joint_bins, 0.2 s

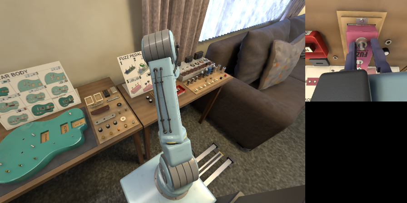R joints 13 35 -29 111 13 48 95, 451 -266 866, -1 1 -100, -25 97 1, 26. Torso joints 459. Camera 7 142 1446, 58 -37 -73, -54 -84 0

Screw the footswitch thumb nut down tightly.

141 125 148 125 111 125 73 94 128
